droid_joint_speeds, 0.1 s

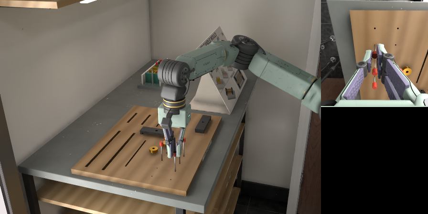R joints 46 112 -86 91 -68 93 -16, 755 20 94, 0 0 -100, 89 -46 0, 9. Torso joints 616. Base. Camera 910 984 690, -11 -90 -42, -99 13 -3

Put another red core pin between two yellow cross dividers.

[0.00, 0.06, 0.06, -0.05, 0.06, 0.06, 0.02, 1.00, 0.001, 0.000, 0.000, 0.00]
